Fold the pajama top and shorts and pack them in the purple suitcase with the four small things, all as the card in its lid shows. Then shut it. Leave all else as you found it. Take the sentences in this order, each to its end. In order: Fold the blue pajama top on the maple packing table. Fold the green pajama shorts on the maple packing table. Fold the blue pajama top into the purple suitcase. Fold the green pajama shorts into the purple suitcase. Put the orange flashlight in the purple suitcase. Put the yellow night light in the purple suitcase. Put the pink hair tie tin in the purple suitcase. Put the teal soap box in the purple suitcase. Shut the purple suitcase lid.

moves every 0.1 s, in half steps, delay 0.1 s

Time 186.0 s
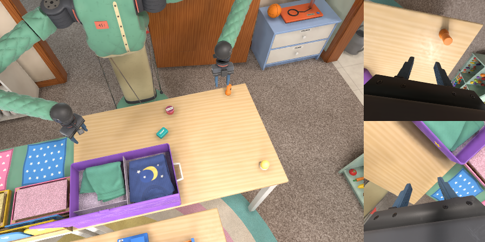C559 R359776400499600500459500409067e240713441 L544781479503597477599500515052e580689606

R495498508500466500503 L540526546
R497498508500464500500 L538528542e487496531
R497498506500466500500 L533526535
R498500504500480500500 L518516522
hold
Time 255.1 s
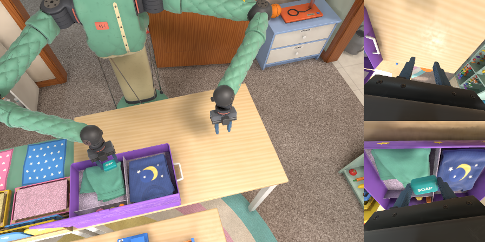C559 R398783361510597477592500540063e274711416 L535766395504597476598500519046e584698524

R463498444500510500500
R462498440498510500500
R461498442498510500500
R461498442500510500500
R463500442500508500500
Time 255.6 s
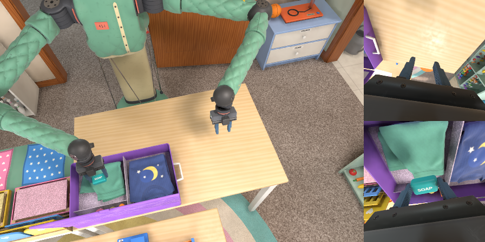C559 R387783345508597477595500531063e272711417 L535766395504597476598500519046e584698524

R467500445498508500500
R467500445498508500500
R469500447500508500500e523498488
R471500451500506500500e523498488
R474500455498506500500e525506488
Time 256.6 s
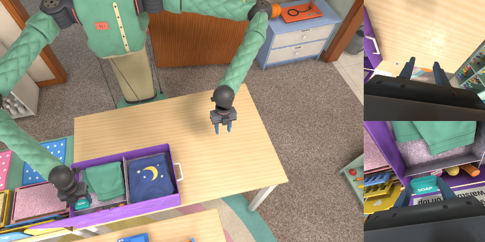C559 R373785318505597476598500520063e276710415 L535766395504597476598500519046e584697524

R487510471
R488510475500502500500
R488512477
R490512481
R493506489
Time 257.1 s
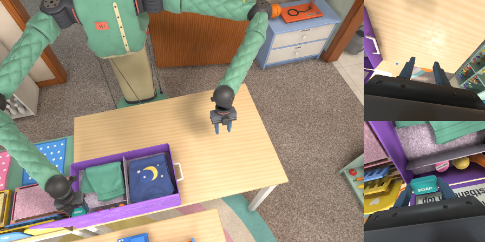C559 R370789309504597476598500519063e280712413 L535766395504597476598500519046e584697524

R496500498
hold
hold
R498506502
R496516500
R496524500
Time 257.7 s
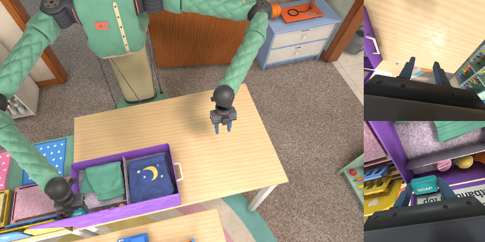C559 R369791308504597476598500519063e281713413 L535766395504597476598500519046e584697524

R496528500
R498530502
R498530502
R498532504
R496534504
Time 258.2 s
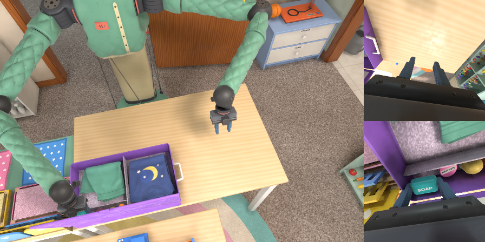C559 R369800308504597476598500519063e282717413 L535766395504597476598500519046e584697524

R498538504
R498550504
R500560504
R500570504
R500576504
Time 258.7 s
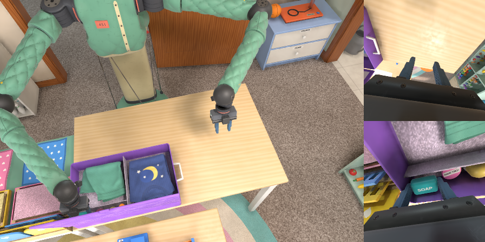C559 R369801308496597474598509519063e287718412 L535766396504597475598500519046e584697523

R498504496500500500500 L496500496
hold
hold
hold
R495478512
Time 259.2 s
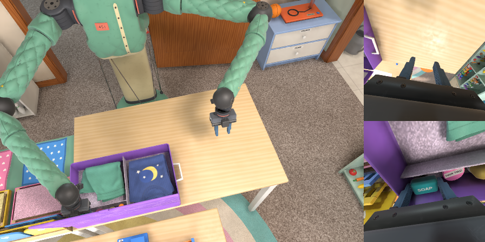C559 R369804306496597475598508519063e287718412 L535767393504597476598500519046e584698523

hold
hold
hold
R502502500
R504494504
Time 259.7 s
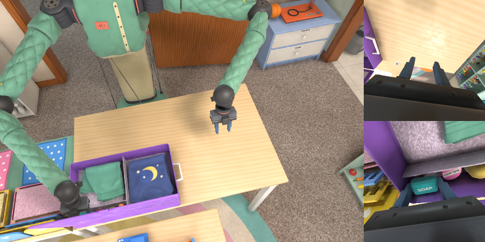C559 R369802307496597474598509519063e286717412 L535766395504597476598500519046e584697524

R505488509
R505486511498500500500
R505488509
R505492507
hold
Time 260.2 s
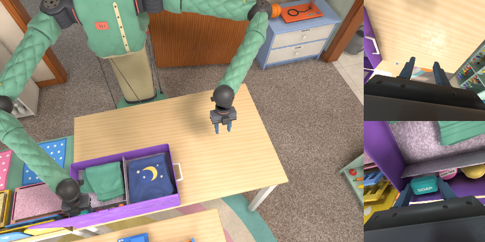C559 R370800309496596474598509519063e285716412 L535766395504597476598500519046e584697524

hold
hold
hold
R498504502
R498514500
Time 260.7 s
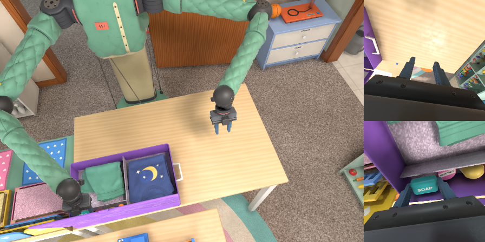C559 R371801309496596474598509519063e285716412 L535766395504597476598500519046e584697524

R496518500
R494516499
R492514499
R490512499
R492508499
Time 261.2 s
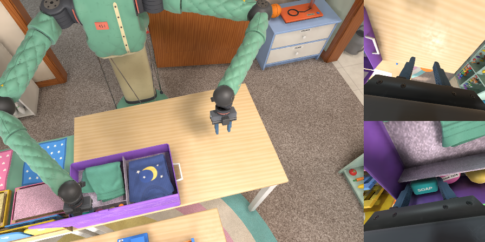C559 R370806308496596474598509519063e286718412 L535766395504597476598500519046e584697524

R494506501
R496508502
R496510502
R498510502
R498510502
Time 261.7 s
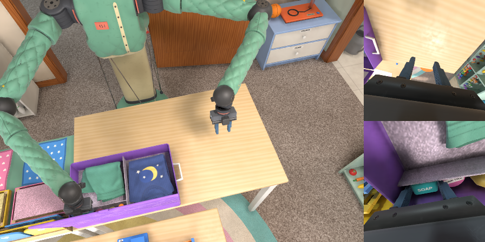C559 R369809308496596474598509519063e287720412 L535766395504597476598500519046e584697524

R498508502
R498506502
R498504502
R498502504
hold
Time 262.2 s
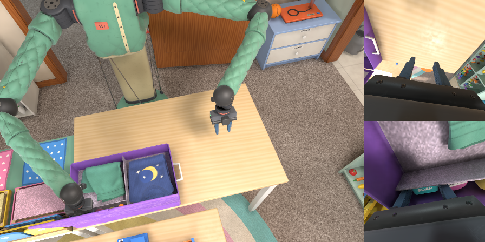C559 R369812308496596474598509519063e287721412 L535766395504597476598500519046e584697524

hold
hold
R500498502500500500510
R502498502500500500506
R502498502
hold
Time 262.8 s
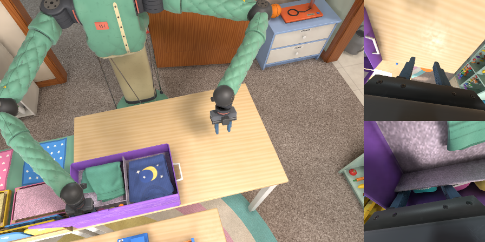C559 R370812308496596474598509519071e288722412 L535766395504597476598500519046e584697524

R500498502
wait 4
R498490504
R500484504
R499478506
R499472508
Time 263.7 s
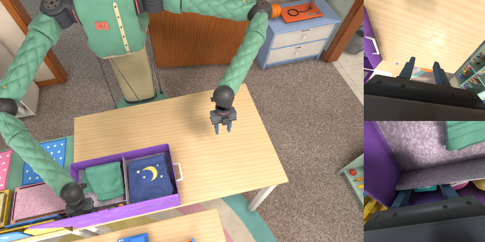C559 R370810308496596474598509519069e287721412 L535766395504597476598500519046e584697524

R499464508
R501458510
R503448512500500498500
R505442513500500496500
R509436513501500494500
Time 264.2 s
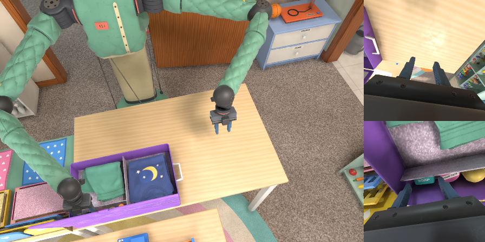C559 R371801311497596474598509519069e284716412 L535766395504597476598500519046e584697524

R513430513
R517432514502500496500
R521438514503500494500
R519448510
R517460508500500496500
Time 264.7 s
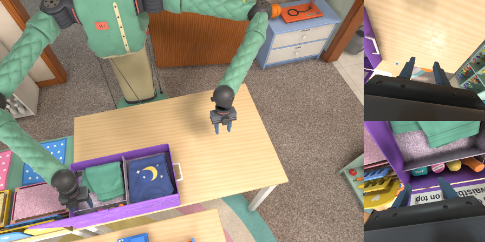C559 R375784314501597475598504519069e281710412 L535766395504597476598500519046e584697524

R509478507
hold
hold
hold
R512460503500500498497
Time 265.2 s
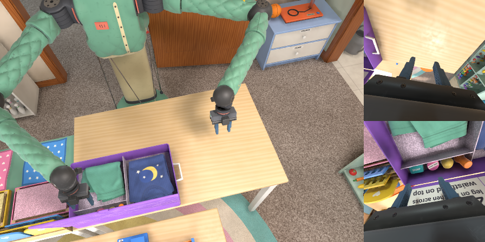C559 R378779315503597475598502519069e281708412 L535766395504597476598500519046e584697524

R528422505498500498495
R536404506498500498500
R538410506498500498500
R538410502496500498500
R538412500496500498496
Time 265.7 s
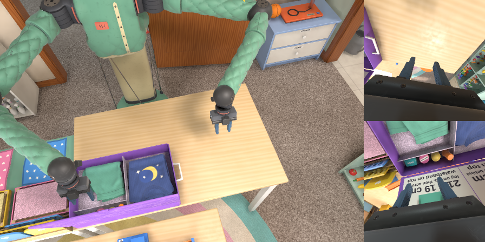C559 R386758315504596473598501519064e284700410 L535766395504597476598500519046e584697524

R545408496
R549406497496500500497
R555402495494500499500
R555406491494500499500
R552410487494500497500
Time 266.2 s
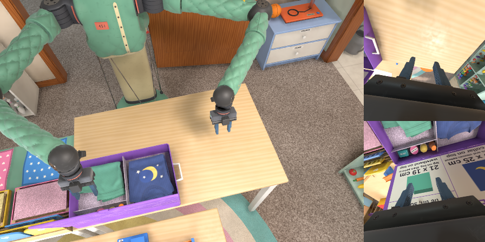C559 R400734314505595470598501519057e293690407 L535766395504597476598500519046e584697524

R548418487494500497500
R542428486
R538436484494500499497
R536442481494500499500
R532446479494500499500
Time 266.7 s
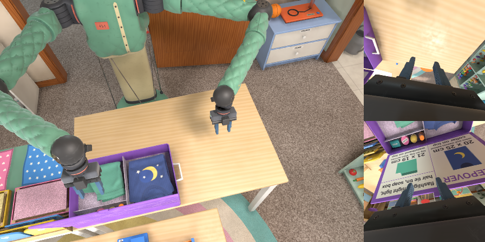C559 R413714309506594465598500519054e306680404 L535766395504597476598500519046e584697524

R526456480
R522468482496500498500
R514478481496500498500
R512486483496500500500
R508490483496500500500
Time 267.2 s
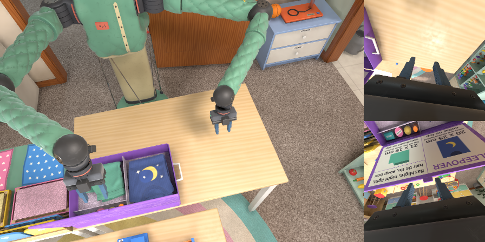C559 R420705303507592462598500519054e316675402 L535766395504597476598500519046e584697524

R508490485496500500500
R505492486496500500500
R505494488
R501496494498500498500
hold
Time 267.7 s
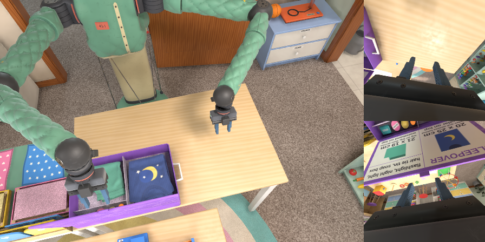C559 R422704298507591460598501519054e321674402 L535766395504597476598500519046e584697524

hold
hold
hold
hold
R498508500500500500497
R498518496
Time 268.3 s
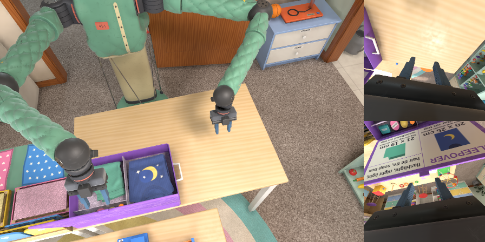C559 R422704298508591460598500519054e321674402 L535766395504597476598500519046e584697524

R499526492
R501530492500500500496
R503532492
R501530492
R499526494
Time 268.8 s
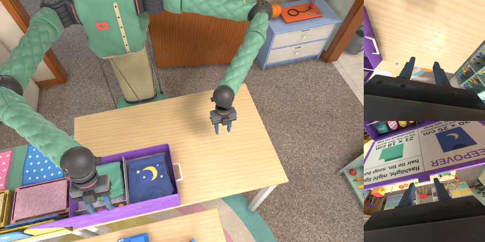C559 R423713295507591460598500519047e323678401 L535766395504597476598500519046e584697524

R498520496
R498508498
hold
R498502502
hold
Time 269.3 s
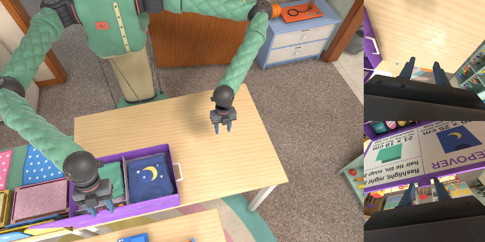C559 R423717294508591460598500519047e324680401 L535766395504597476598500519046e584697524

hold
R498498504
R497494506500500500494
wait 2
R495494506500500500494
hold
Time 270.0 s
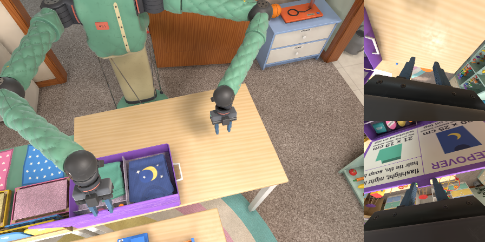C559 R424716295507591460598500519035e324680401 L535766395504597476598500519046e584697524

R496496502500500500494
R498496502
R498496502500500500494
hold
R498496502500500500494
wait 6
R495496510498500500500
R494494518
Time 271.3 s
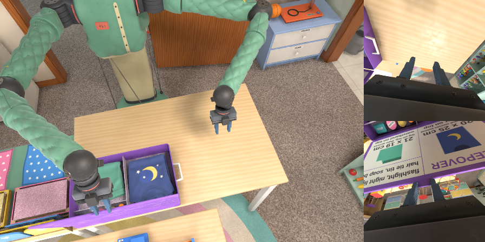C559 R423716295507591460598500519032e324680401 L535766395504597476598500519046e584697524

R491494529498500500500
R490494539498500500500
R487494547498500500500
R487496553498500500500
R487498555498500500500
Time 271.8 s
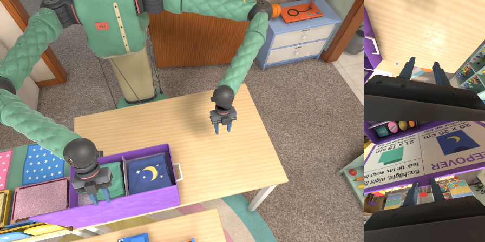C559 R422715304508589456598500519032e315679402 L535766395504597476598500519046e584697524

R486502557498500500500
R486504559498500500500
R486506561498500500500
R486510559498500500500
R486512557498500500500
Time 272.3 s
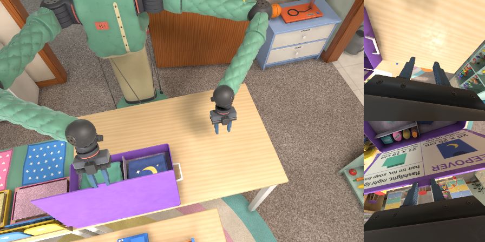C559 R418716320510587451598500519032e300680405 L535766395504597476598500519046e584697524

R488514557498500500500
R489518555498500500500
R489520555498500500500
R489522555498500500500
R489524553498500500500
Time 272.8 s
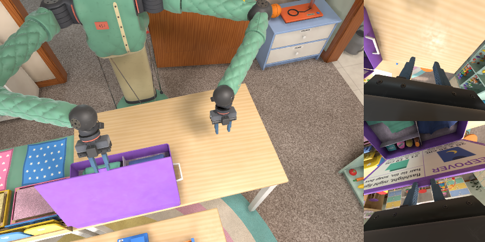C559 R415719334510584448598500519032e292681407 L535766395504597476598500519046e584697524

R489526551498500500500
R492524543
R493522535500500502500
R495518526
R498512516500500500500
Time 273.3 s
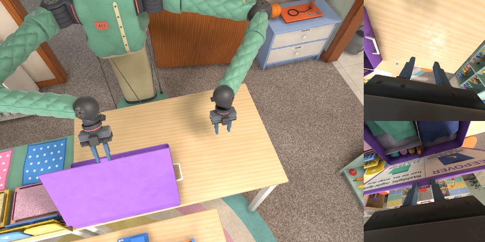C559 R413725345511583445598500519032e285684409 L535766395504597476598500519046e584697524

R499508508
hold
hold
R497508510
R496514520500500502500
R493520529498500502500 L498496502
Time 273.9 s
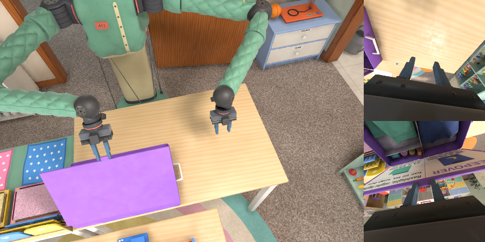C559 R413726348511582444598500519032e284685410 L535766395504597476598500519046e584698524

R491526535498500500500
R488532541496500500500
R488534541496500502500
R488538543496500502500
R490538541496500500500
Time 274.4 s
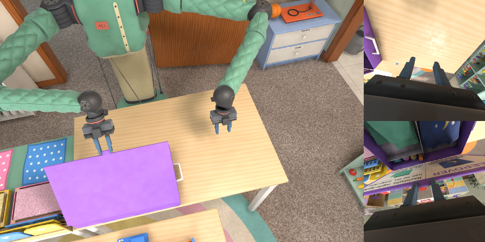C559 R411733357511580441598500519032e280689412 L535766395504597476598500519046e584698524

R490542539496500500500e496520502
R490542539496500500500
R488546537
R489546535496502500500
R491546531496502500500
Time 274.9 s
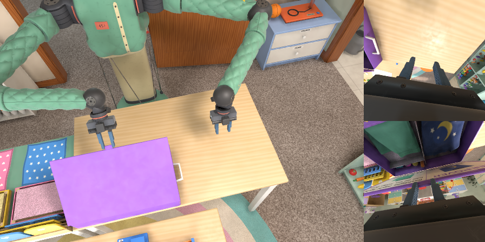C559 R409744368512577438598500520032e276694413 L535766395504597476598500519046e584698524

R491548531496500500500
R491550529496500500500
R491550527496502500500
R491552525496502500500
R492552523496500500500
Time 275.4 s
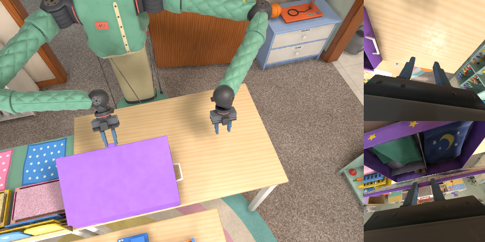C559 R407757376513574434598500519032e274702415 L535766395504597476598500519046e584698524

R492554523496500500500
R492552521496502500500
R492550517496502500500
R492548515
R493546513498502500500
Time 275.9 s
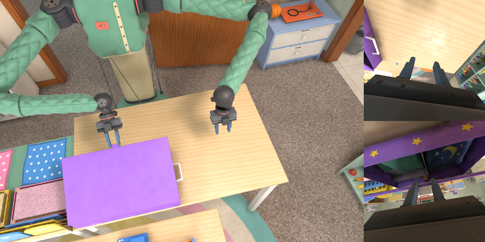C559 R406772382514570430598500520032e274711416 L535766395504597476598500519046e584698524

R493542511496502500500
R493534509
R493526509
R495518508500502502500
R495512506
